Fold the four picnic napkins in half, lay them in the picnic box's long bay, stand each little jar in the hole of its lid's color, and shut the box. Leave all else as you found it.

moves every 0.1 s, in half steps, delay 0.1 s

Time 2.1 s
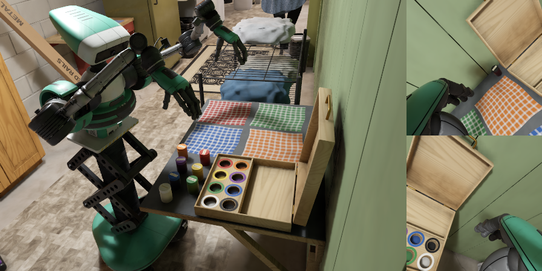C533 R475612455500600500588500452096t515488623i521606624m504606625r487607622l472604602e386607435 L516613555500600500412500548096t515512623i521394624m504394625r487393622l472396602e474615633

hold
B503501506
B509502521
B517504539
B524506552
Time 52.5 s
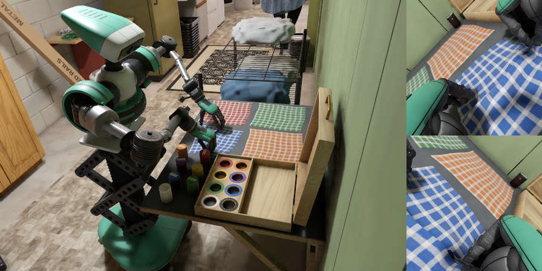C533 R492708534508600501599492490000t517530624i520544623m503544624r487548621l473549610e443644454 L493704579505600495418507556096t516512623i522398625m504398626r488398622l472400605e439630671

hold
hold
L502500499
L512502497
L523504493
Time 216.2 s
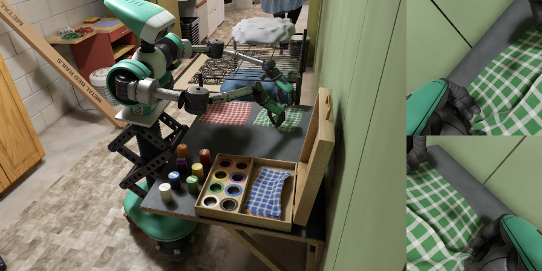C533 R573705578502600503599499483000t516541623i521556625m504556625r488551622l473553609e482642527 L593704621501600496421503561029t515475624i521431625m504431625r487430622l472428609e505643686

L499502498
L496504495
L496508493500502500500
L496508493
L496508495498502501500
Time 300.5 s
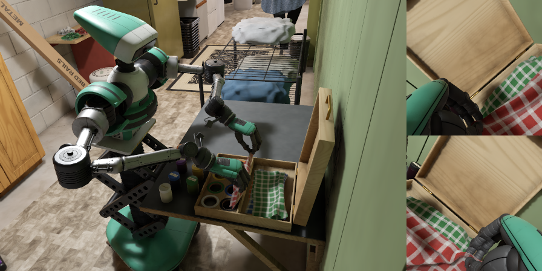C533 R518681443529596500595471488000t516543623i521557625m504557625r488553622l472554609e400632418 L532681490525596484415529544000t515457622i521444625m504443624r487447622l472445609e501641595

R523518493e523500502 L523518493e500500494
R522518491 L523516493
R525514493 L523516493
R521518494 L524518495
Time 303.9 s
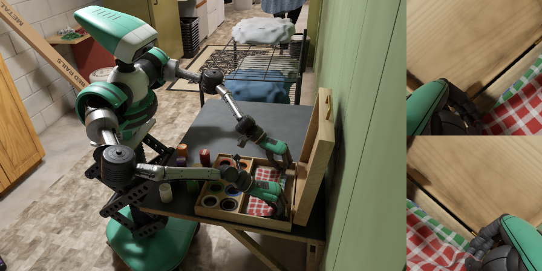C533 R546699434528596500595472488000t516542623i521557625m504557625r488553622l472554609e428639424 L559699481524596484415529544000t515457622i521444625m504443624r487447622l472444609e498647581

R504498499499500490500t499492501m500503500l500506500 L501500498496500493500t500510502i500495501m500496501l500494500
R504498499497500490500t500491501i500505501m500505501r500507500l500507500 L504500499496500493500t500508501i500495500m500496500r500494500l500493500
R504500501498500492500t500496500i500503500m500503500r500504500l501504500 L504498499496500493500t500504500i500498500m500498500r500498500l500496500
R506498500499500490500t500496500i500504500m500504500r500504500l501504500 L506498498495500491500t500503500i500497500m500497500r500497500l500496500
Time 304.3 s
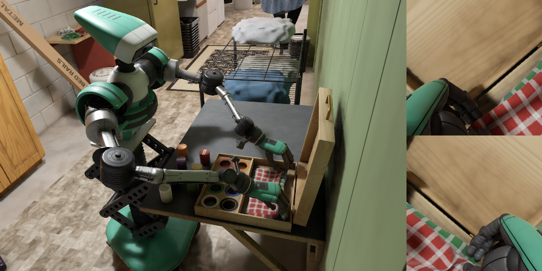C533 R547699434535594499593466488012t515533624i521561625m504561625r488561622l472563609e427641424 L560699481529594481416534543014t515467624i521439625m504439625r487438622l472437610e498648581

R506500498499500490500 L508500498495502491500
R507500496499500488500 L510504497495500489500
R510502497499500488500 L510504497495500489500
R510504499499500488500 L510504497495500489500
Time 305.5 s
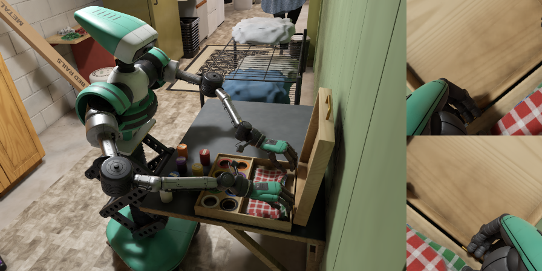C533 R551696433549587497586451489020t515530624i521565625m504565625r488565622l473566609e424649425 L564697480543587474423550540019t515470624i521436625m504436625r487435622l472433610e498651582

R490476503502500506500t500498500i500501500m500501500r500501500l500502500 L495474504502500506500t500502500i500499500m500499500r500499500l500499500
R485472504500500506500 L495474506502498506500
R478472504500502508500t500497500i500502500m500502500r500503500l500503500 L492476509504498507500t500503500i500497500m500497500r500497500l500497500
R471472508501502510500r500502500 L489480512505498509500
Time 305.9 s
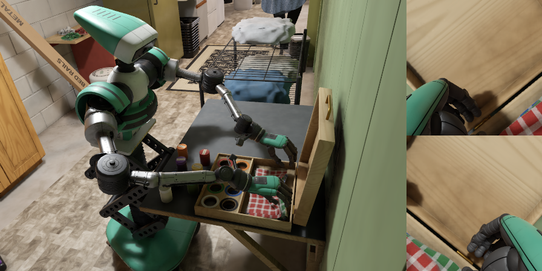C533 R549691433546588497588454489022t515528624i521565625m504565625r488566622l473568609e422645423 L563691480540588475421547540021t515472624i521435625m504435625r487435622l472432610e499647584

R467472508501502512500t500497500i500503500m500503500r500503500l500503500 L487480514505498511500t500503500i500497500m500497500r500497500l500497500
R465472508501502512500 L490480515505498511500i500498500
R467472508503502512500t500497500i500503500m500503500r500503500l500503500 L489480514505498509500t500503500i500497500m500498500r500497500l500498500
R467472508503502512500 L489480514505498509500m500498500l500498500
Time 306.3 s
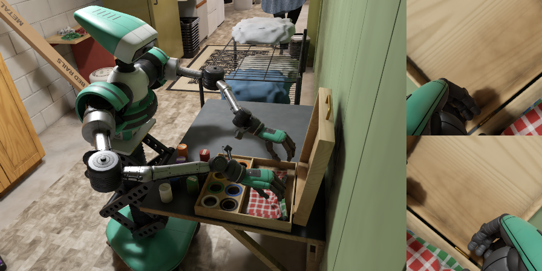C533 R542685435540592497591460487027t515525624i521568625m504568625r488569622l473571609e418640421 L561687483534592479418540541028t515475624i521432625m504432625r487431622l472429610e500644586

R469472507501502510500t500497500i500503500m500503500r500502500l500502500 L489480514505498511500t500503500i500497500m500497500r500497500l500497500
R473478508501500510500i500502500 L491484513505498509500m500498500e504480507
R481484506500500508500r500501500 L492488509504498505500i500499500
R490492503 L495494504501500504500
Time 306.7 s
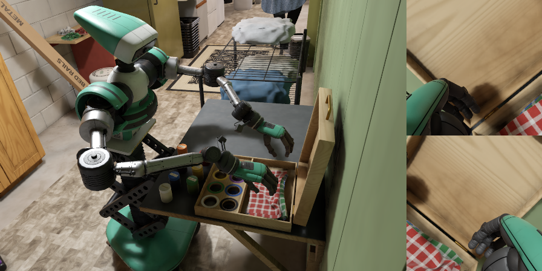C533 R535680436533594498593467485033t515523624i521571625m504571625r487571622l473573609e414637420 L558683486528594483415533540033t515477624i521429625m504429625r487428622l472426610e501641588

L499498502501500502500
hold
hold
hold
hold
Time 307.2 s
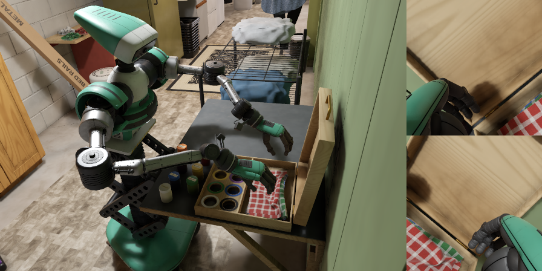C533 R534679437531595498594469485034t515522624i521571625m504572625r487572622l473573609e414636419 L558683487527595484414531540034t515478624i521429625m504429625r487428622l472426610e501640588

R489494499 L504498505500498500500i500499500m500499500
R478490496501502502500 L508498514500494500500t500503500i500497500m500497500r501498500l500497500
R462482492501502504500 L513496530502490499500
R452476493500500506500 L518494541502486499500r500497500
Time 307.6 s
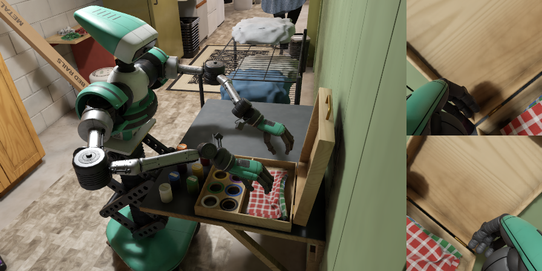C533 R531678436530595498594470484034t515522624i521571625m504572625r487572622l473573609e412636419 L559682489527595484413531538037t515479624i521427625m504427625r488427622l472424610e501640589

R441472490500502508500 L522492548502484499500t500503500i500498500m500497500r500497500l500497500
R439470491500502508500 L525492549502482499500i500498500r500497500
R438470489500502508500 L525494549504482499500t501504500i500496500m500496500r500496500l500496500e503488518
R438470489500500508500 L525496545504484499500i500498500m500498500r500498500l500498500
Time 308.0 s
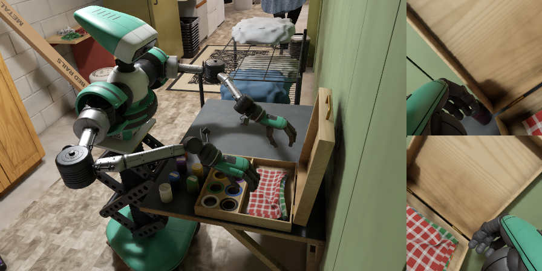C533 R519672434525597498595475483034t515522624i521571625m504572625r487572622l473573609e402633418 L564681499529595489409531528043t514482624i521424625m504424625r488423622l472421610e502639593

R436476489500500508500 L529496535502488499500t500503500i500497500m500497500r500497500l500497500
R437478491500502508500 L533500522502490499500t500502500
R437482491 L537506506t500502500i500497500m500498500r500498500l500498500
R437484491502500506500 L540508495t500502500m500498500r500498500l500498500
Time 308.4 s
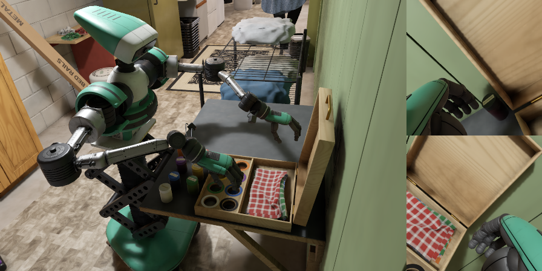C533 R505667432521598497596479482034t515522624i521571625m504572625r487572622l473573609e390630418 L570681506530595493407531520050t515485624i521421625m504420625r488420622l472418610e502638595

R436488489502500506500 L543508490t500502500i500498500
R436486489500502506500 L544508487t500502500i500498500m500498500r500498500l500498500
R437488491 L544510487t500502500
R438488493501500504500 L542510488t500502500i500498500m500498500r500498500
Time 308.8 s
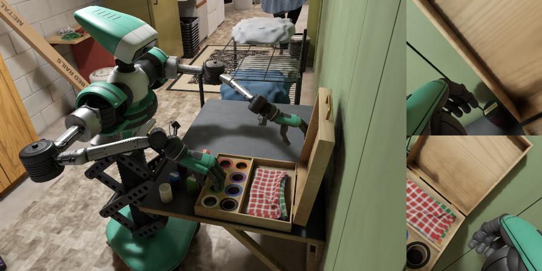C533 R492664429517598497597483481034t515522624i521571625m504572625r487572622l473573609e377627420 L579683503530595494407530521054t515488624i521418625m504418625r488418622l472415610e501639589

R440488493501500504500e442502523 L541510490i500499500
R443486491499502504500e448504523 L538508489i500499500l500499500
R457490494499502504500e464500519 L531506491t500501500
R472496496501500504500 L519504494
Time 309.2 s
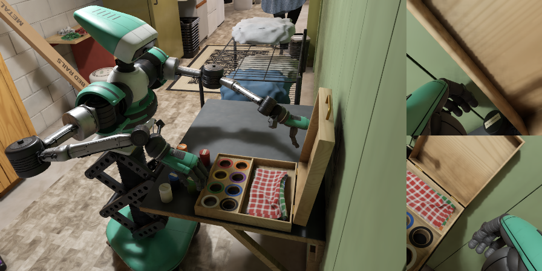C533 R479662427515599497597485481034t515522624i521571625m504572625r487572622l473573609e365627425 L588685501529595494407530521057t515489624i521417625m504417625r488417622l472414610e499640579

R487498500
hold
hold
L500500500
hold
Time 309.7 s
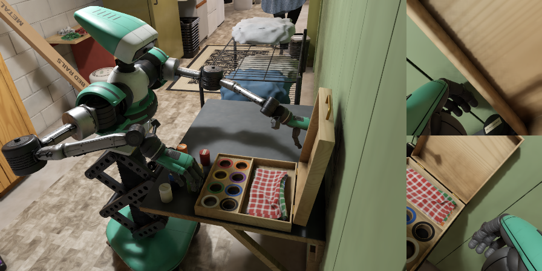C533 R477661427514599497597486481034t515522624i521571625m504572625r487572622l473573609e362626427 L590686501530595494407531520058t515490624i521417625m504417625r488417622l472414610e499640576

hold
L502502499499504498500
L505506496499508498500
L508514493499512498500
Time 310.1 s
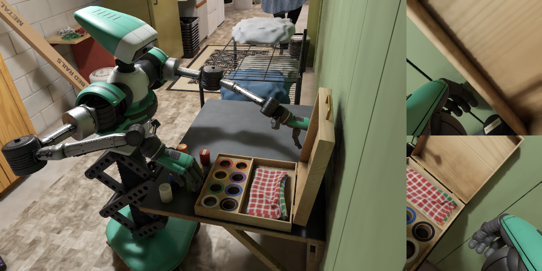C533 R477661427514599497597486481034t515522624i521571625m504572625r487572622l473573609e362626427 L590686500530595493407531521058t515490624i521417625m504417625r488417622l472414610e498640576

L510516491499514498500
L512518492499516498500
L510516493498516499500
L507520494499512498500
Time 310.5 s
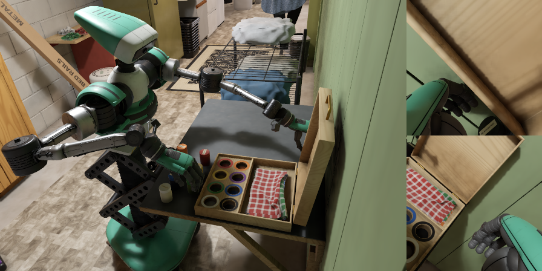C533 R477661427514599497597486481034t515522624i521571625m504572625r487572622l473573609e362626427 L592689499530595490410532530058t515490624i521417625m504417625r488417622l472414610e498642574

L505520496499508498500
L503520497
L502522499
L500524500
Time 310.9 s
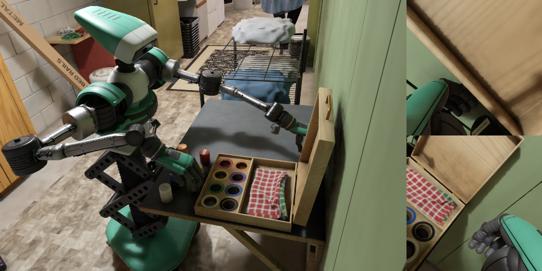C533 R477661427514599497597486481034t515522624i521571625m504572625r487572622l473573609e362626427 L593694498530594487413533536058t515490624i521417625m504417625r488417622l472414610e496644571

L500522500
L500516500
L500512500
L499508498
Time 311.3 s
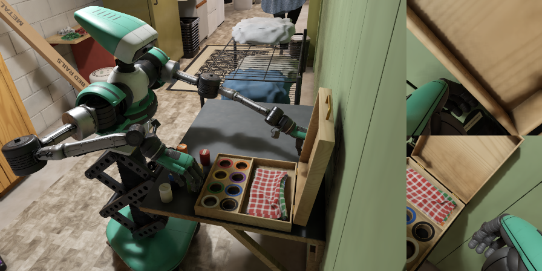C533 R477661427514599497597486481034t515522624i521571625m504572625r487572622l473573609e362626427 L593698498530594487413533536058t515490624i521417625m504417625r488417622l472414610e494646568

hold
hold
hold
Lt500494500i500505500m500505500r500505500l500504500
hold
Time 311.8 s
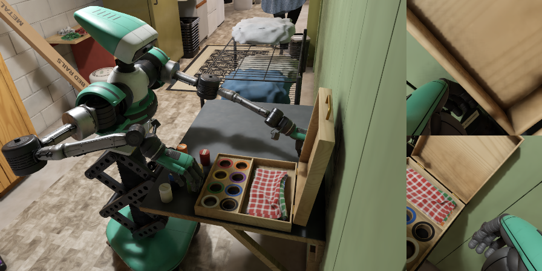C533 R477661427514599497597486481034t515522624i521571625m504572625r487572622l473573609e362626427 L593700497530594487413533536058t515490624i521417625m504417625r488417622l472414610e494646567

Lt500499500i500505500m500505500r500505500
Li500505500m500505500r500505500l500503500
Lt500502500i500505500m500505500r500506500l500503500
Li500505500m500505500r500506500l500503500
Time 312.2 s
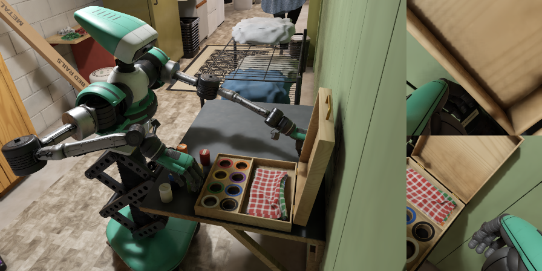C533 R477661427514599497597486481034t515522624i521571625m504572625r487572622l473573609e362626427 L593700497530594487413533536050t515488624i521423625m504423625r488423622l472418610e494646567

Li500505500m500505500r500506500l500503500
Li500505500m500505500r500506500l500503500
Li500505500m500505500r500506500l500503500
Li500500499m500505500r500506500l500503500
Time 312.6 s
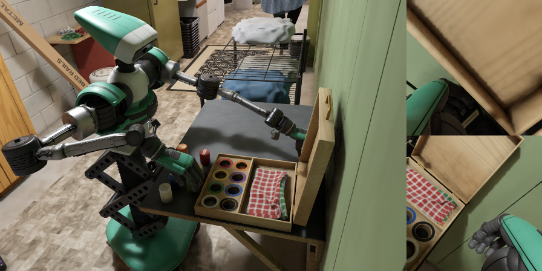C533 R477661427514599497597486481034t515522624i521571625m504572625r487572622l473573609e362626427 L593700497530594487413533536044t515488624i521429625m504430625r488430622l472422610e494646567

Li500499500m500505500r500506500l500504500
Lt500497500i500501500m500501500r500503500l500505500
Lt500491500i500505500m500501499l500509500
Lt501485499i500508499m500503499
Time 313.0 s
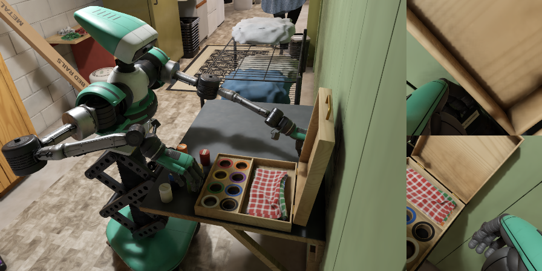C533 R477661427514599497597486481034t515522624i521571625m504572625r487572622l473573609e362626427 L593700497530594487413533536042t515489624i521429625m504433626r488437622l472427610e494646566

Lm500504498
Lt501489499i500506499
hold
hold
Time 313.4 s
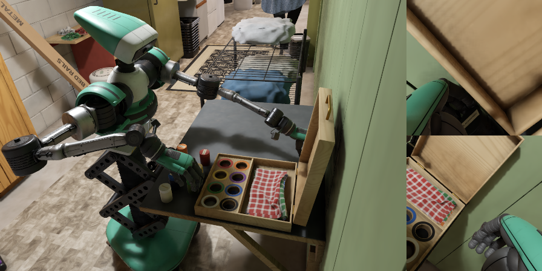C533 R477661427514599497597486481034t515522624i521571625m504572625r487572622l473573609e362626427 L593700497530594487413533536039t515486625i521431626m504432625r488437622l472434610e494646567

L501496502
L501492502
L499486502
L498480501
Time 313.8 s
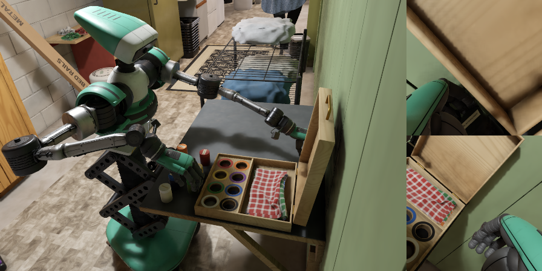C533 R477661427514599497597486481034t515522624i521571625m504572625r487572622l473573609e362626427 L593699498530594488413533536039t515486625i522431626m504433625r488437622l472434610e494646568

L496474501
L496470501
L495464504t500488498i499506498e514480525
L493460506t501486498i499507498e515476529
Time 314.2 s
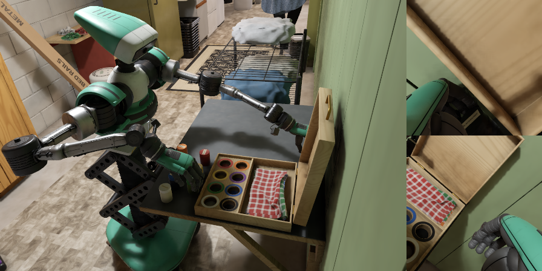C533 R477661427514599497597486481034t515522624i521571625m504572625r487572622l473573609e362626427 L593694498531594487413533536039t515486625i521431626m504433625r488437622l472434610e496645572

L492456507t501485498i499508498e515478531
L490458507
L482462509m501504499
L472468510501502502500
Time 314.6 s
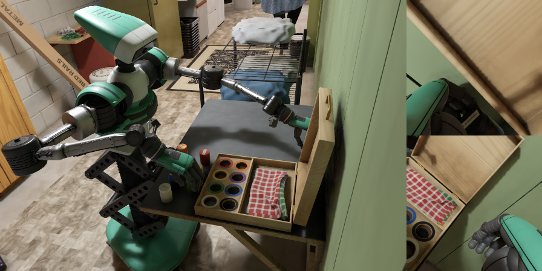C533 R477661427514599498597486481034t515522624i521571625m504572625r487572622l473573609e362626427 L591685499531594488413533536039t515486624i521431625m504433625r488437622l472434610e499640578

L455478511501504502500
L444486514501506502500
L436490515501506502500
L436492515501506502500
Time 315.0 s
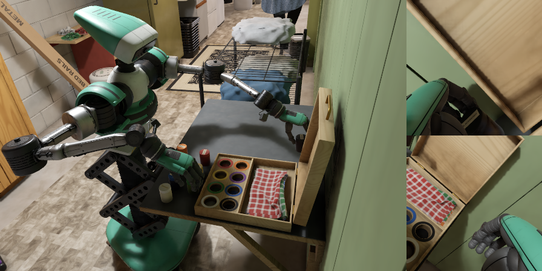C533 R477661427514599498597486481034t515522624i521571625m504572625r487572622l473573609e362626427 L581681502530594487414533538039t515486624i521431625m504432625r488437622l472434610e501639590

L436492510500506500500e501494548
L438494503501506502500e500494537
L444496487501506502500e500498515
L451500468501506502500e500502492
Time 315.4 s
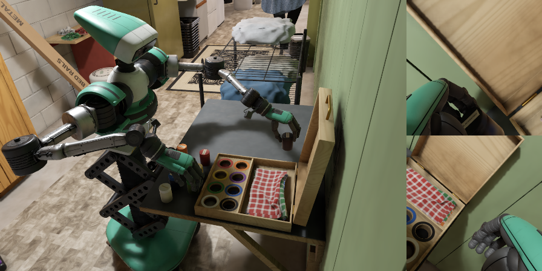C533 R477661427514599498597486481034t515522624i521571625m504572625r487572622l473573609e362626427 L568679503530594486415533542039t515486624i521431625m504432625r488437622l472434610e502638601

L457502452501506502500e499502475
L460504447501506502500e501502466
L464504446500506500500e500502463
L467500451500506500500
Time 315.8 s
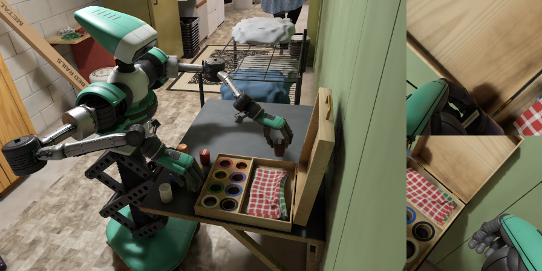C533 R477662427514599498597486481034t515522624i521571625m504572625r487572622l473573609e362626427 L559680494528595484417532545039t515486624i521431625m504432625r488437622l472434610e502639597

L475500464500504500500
L483500478
L490500488
hold
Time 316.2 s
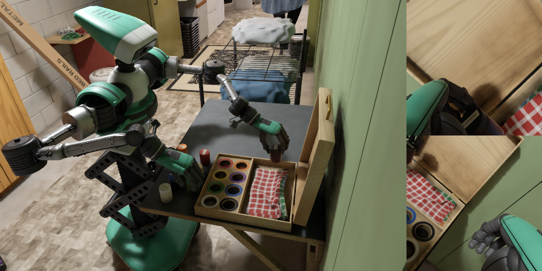C533 R477661427514599497597486481034t515522624i521571625m504572625r487572622l473573609e362626427 L555680487528595484418532547039t515486624i521431625m504432625r488437622l472434610e501640591

hold
hold
B499498500
B496494500
B491488500
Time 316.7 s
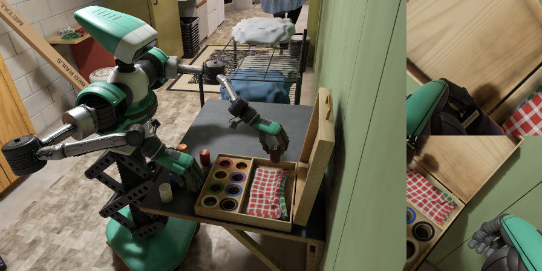C533 R477661427514599497597486481034t515522624i521571625m504572625r487572622l473573609e362626427 L554680486528595484418532547039t515486624i521431625m504432625r488437622l472434610e501640590

R495500497500500500500 B486483500
B482477500
B479472500
B476467500
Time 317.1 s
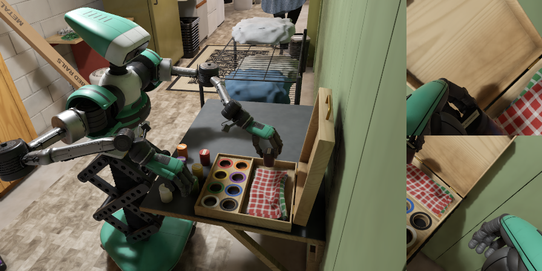C533 R468661421514599497597486481034t515522624i521571625m504572625r487572622l473573609e355626422 L546680480528595484418532547039t515486624i521431625m504432625r488437622l472434610e494640585

B473464500
B471462500
B469461500
B469460500
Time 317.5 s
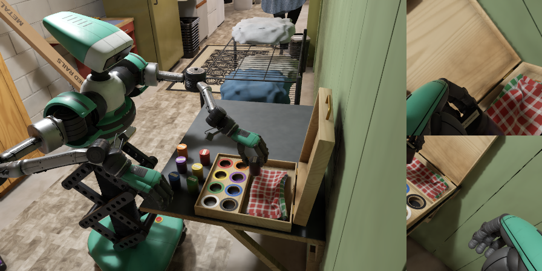C533 R453662409514599497597486481034t515522624i521571625m504572625r487572622l473573609e340626411 L530680468528595484418532547039t515486624i521431625m504432625r488437622l472434610e480640574

B470461500
B472463500
B473465500
B476469500
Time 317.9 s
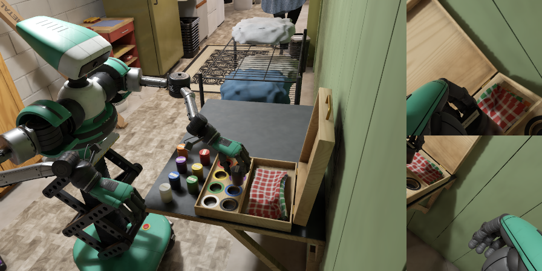C533 R436662397514599497597486481034t515522624i521571625m504572625r487572622l473573609e323626399 L514680456528595484418532547039t515486624i521431625m504432625r488437622l472434610e463640562

R501498502 B480474500
B484479499
B488484500
B493490500
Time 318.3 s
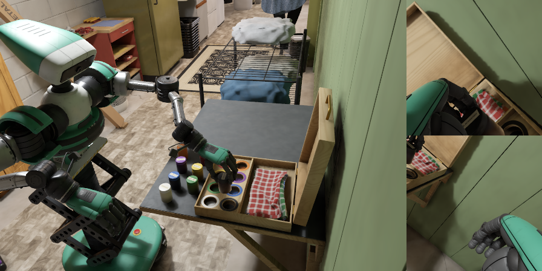C533 R425661389514599497597486481034t515522624i521571625m504572625r487572622l473573609e312626390 L503680448528595484418533547039t515486624i521431625m504432625r488437622l472434610e451640553

hold
L503500503
hold
hold
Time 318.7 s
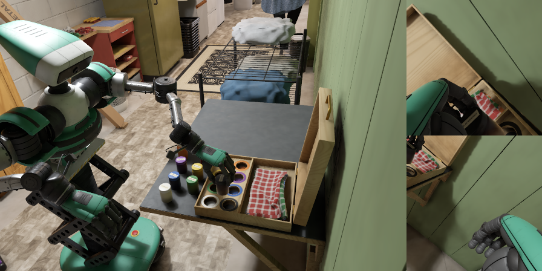C533 R424662388514599497597486481034t515522624i521571625m504572625r487572622l473573609e309626388 L502680447528595484418532547039t515486624i521431625m504432625r488437622l472434610e449640551

hold
L501502496
L506508492
L513516488
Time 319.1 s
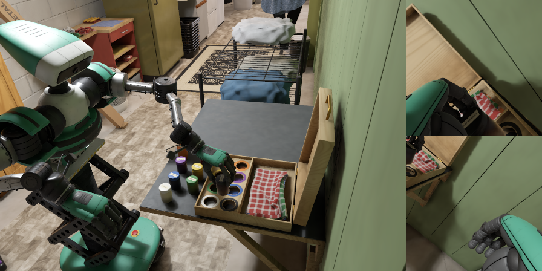C533 R424661388514599497597486481034t515522624i521571625m504572625r487572622l473573609e309626388 L502681447528595484418532547039t515486624i521431625m504432625r488437622l472434610e449640551

L516520483502500499500
L516520483
L511518486
L507518494t500486498m500504499
